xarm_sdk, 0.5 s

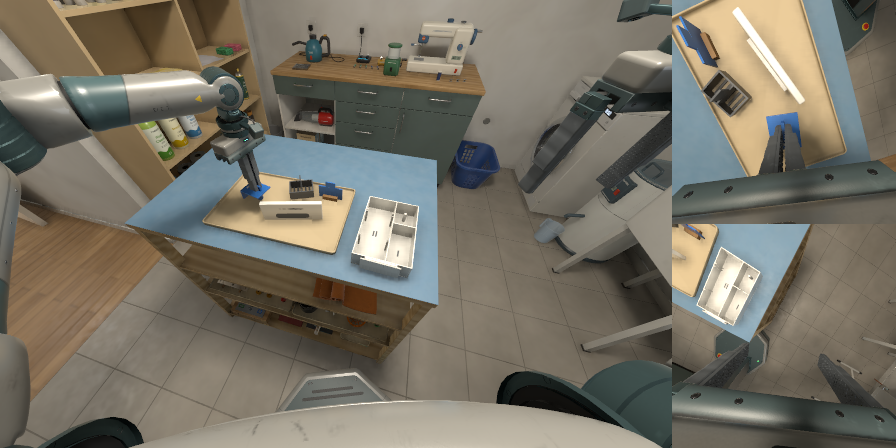R 383 -409 296, 0 0 -100, 0 -100 0, 128. L 671 185 91, 0 0 -100, -83 55 0, 5. Camera 133 -8 526, 64 -6 -76, -9 -100 0
right.set_servo_cartesian([383.1, -408.8, 295.7, -179.9, 0.1, 0.0])
right.set_gripper_position(850)
left.set_servo_cartesian([670.5, 185.4, 90.7, 179.9, 0.2, -123.5])
left.set_gripper_position(32)

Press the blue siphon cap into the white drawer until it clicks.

right.set_servo_cartesian([382.8, -409.0, 295.8, -180.0, 0.1, 0.0])
left.set_servo_cartesian([654.3, 119.6, 154.2, 179.9, 0.2, -108.3])
left.set_gripper_position(0)
